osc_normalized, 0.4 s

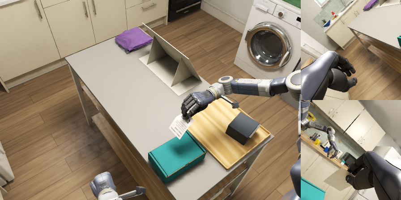R 538 -119 251, 7 77 -64, -1 64 77, 0, tips 15 41 124, 21 53 125, 4 53 125, -12 48 121, -28 50 109. L 497 304 192, 17 -4 -98, -96 20 -18, 10, tips 15 -34 124, 21 -59 125, 4 -59 125, -13 -60 122, -28 -62 109. Base. Camera 117 391 1111, 52 -39 -76, -60 -80 0

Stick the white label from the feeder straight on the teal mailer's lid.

[-0.033, 0.056, -0.048, 0.000, 0.000, 0.000, 1.00, 0.000, 0.000, 0.000, 0.000, 0.000, 0.000, 0.000, 0.000, 0.000, 0.000, 0.000, 0.000, 0.000, 0.000, 0.000, 0.000, -0.169, -0.018, 0.022, 0.044, -0.104, 0.81, 0.000, 0.000, 0.000, 0.000, 0.000, 0.000, 0.000, 0.000, 0.000, 0.000, 0.000, 0.000, 0.000, 0.000, 0.000, -0.001, 0.002, -0.002]
